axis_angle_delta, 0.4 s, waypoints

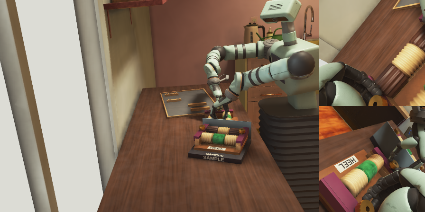R 433 123 69, 0 -1 -100, -4 100 -1, 19, tips 12 23 104, 20 54 105, 4 54 105. L 445 287 69, -1 0 -100, -99 12 1, 19, tips 14 -23 104, 20 -53 105, 5 -55 105. Base. Camera 610 1730 625, 7 -95 -31, -100 -5 -8

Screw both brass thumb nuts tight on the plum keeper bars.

right position: 0.0 0.1 0.0; rotation: 0.01 0.01 -1.00 32.4; gripper: 0.4; thumb: 0.2 1.9 -0.6; index: -0.2 -1.1 -0.3; middle: 0.0 -0.9 -0.4
left position: 0.0 0.2 0.0; rotation: -0.02 -0.01 -1.00 32.7; gripper: 0.3; thumb: 0.0 -1.6 -0.5; index: -0.1 0.8 -0.3; middle: 0.0 0.9 -0.4
base: 0.0 0.0 0.0
